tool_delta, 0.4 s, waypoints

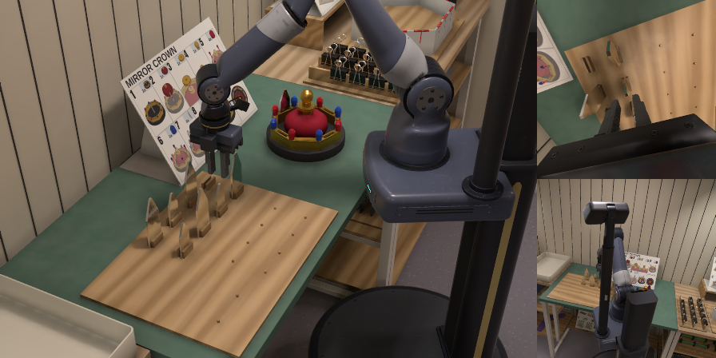R -120 985 1400, 0 100 1, 89 0 -45, 24. Base. Camera 1119, 0 59 81, 100 1 0

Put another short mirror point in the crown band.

R501500559500500499500 B500500500
